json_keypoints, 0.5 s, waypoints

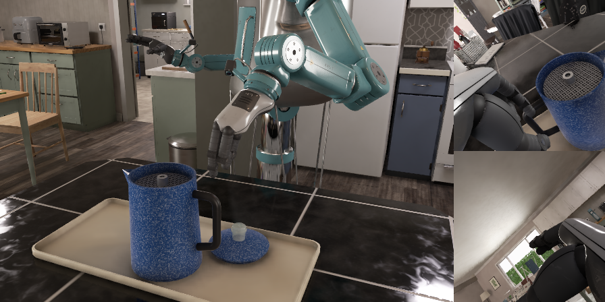R 421 -305 308, 77 62 14, 55 -76 36, 96, tips 15 -12 123, 21 106 124, 4 106 125. L 302 603 185, 22 -9 -97, -59 -81 -6, 18, tips 15 -24 125, 16 -70 125, 6 -43 74. Base. Camera 427 1252 448, -19 -92 -34, -98 20 0
{"right": {"points": [328.0, -379.3, 291.2, 389.2, -261.0, 287.0, 452.4, -349.1, 328.1], "thumb": [15.0, -12.0, 123.1], "index": [21.2, 105.6, 124.3], "middle": [4.0, 106.3, 125.3]}, "left": {"points": [275.4, 614.0, 301.4, 291.0, 587.6, 183.9, 313.2, 617.8, 186.0], "thumb": [15.0, -23.8, 124.5], "index": [15.6, -69.7, 125.1], "middle": [6.3, -43.1, 74.5]}, "base": [0.0, 0.0, 0.000]}

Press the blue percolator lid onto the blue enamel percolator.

{"right": {"points": [328.1, -379.2, 291.2, 389.4, -260.9, 287.0, 452.6, -349.1, 328.1]}, "left": {"points": [178.2, 626.7, 235.4, 227.8, 586.3, 132.1, 243.7, 620.2, 133.3], "thumb": [15.2, -23.3, 124.5], "index": [15.4, -69.5, 125.0], "middle": [6.3, -43.3, 74.2]}}
